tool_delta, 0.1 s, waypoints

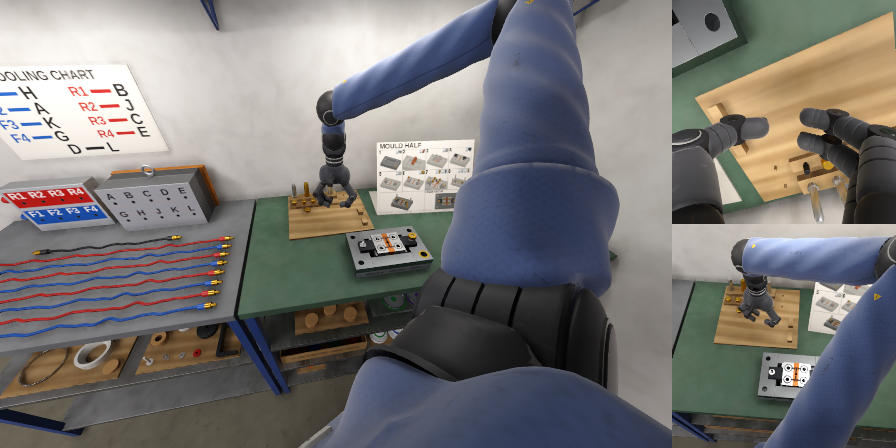R -3 515 717, 1 100 -1, -96 2 26, 31, tips 0 -28 159, 15 26 160, -15 26 160. Base. Head -44 40. Camera 609, 0 65 76, 100 0 0

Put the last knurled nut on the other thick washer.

R486556505498499473501i500500500m500500499 B500500500 E504501
